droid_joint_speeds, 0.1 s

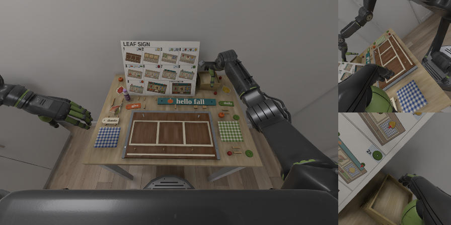R joints 59 18 -39 48 31 -60 11, 697 -238 886, 1 -6 -100, 100 6 0, 96, tips 15 -29 113, 21 122 114, 4 123 115, -13 123 111, -29 119 91. L joints 59 93 -65 110 126 -75 -80, 310 364 991, 1 -1 -100, 1 100 -1, 96, tips 15 12 123, 21 -106 124, 4 -106 125, -13 -107 122, -28 -104 102. Torso joints 451. Base. Head 0 56. Camera 84 5 1408, 56 0 -83, 0 -100 0

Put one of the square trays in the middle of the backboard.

[-0.06, 0.06, 0.00, 0.21, -0.03, -0.09, 0.09, 0.00, 0.000, 0.000, 0.000, 0.000, 0.000, 0.000, 0.000, 0.000, 0.000, 0.000, 0.000, 0.000, 0.000, 0.000, 0.000, 0.00, 0.07, 0.00, 0.05, 0.01, 0.01, -0.02, 0.00, 0.000, 0.000, 0.000, 0.000, 0.000, 0.000, 0.000, 0.000, 0.000, 0.000, 0.000, 0.000, 0.000, 0.000, 0.000, 0.000, 0.129, -0.035, 0.00, 0.00, 0.00]
